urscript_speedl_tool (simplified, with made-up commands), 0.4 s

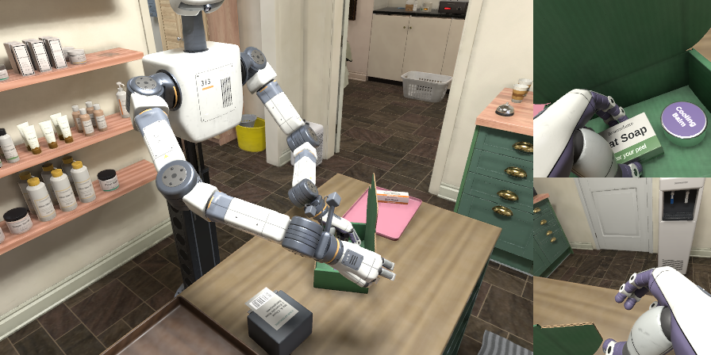R 230 632 665, 44 71 55, 78 0 -63, 46, tips 14 16 124, 24 78 125, 6 77 125, -10 40 66, -22 39 59. L 203 796 888, 6 95 -30, -99 8 7, 47, tips 15 -15 124, 24 -77 125, 7 -77 125, -10 -42 56, -22 -41 51. Base. Camera 820, -2 50 86, 100 4 0

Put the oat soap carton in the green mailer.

right: speedl(in_tool([0.000, 0.000, 0.000, 0.00, 0.00, 0.00]), a=5)
right: rq_move(132)
right: set_thumb([0.000, 0.000, 0.000])
right: set_index([0.000, 0.000, 0.000])
right: set_middle([0.000, 0.000, 0.000])
right: set_ring([0.000, 0.000, 0.000])
right: set_little([0.000, 0.000, 0.000])
left: speedl(in_tool([-0.002, 0.001, 0.001, 0.00, 0.00, 0.00]), a=5)
left: rq_move(168)
left: set_thumb([-0.001, 0.009, 0.001])
left: set_index([0.000, -0.004, -0.001])
left: set_middle([0.000, -0.004, 0.000])
left: set_ring([0.000, 0.000, 0.000])
left: set_little([0.000, 0.000, 0.000])
set_base([0.000, 0.000, 0.000])
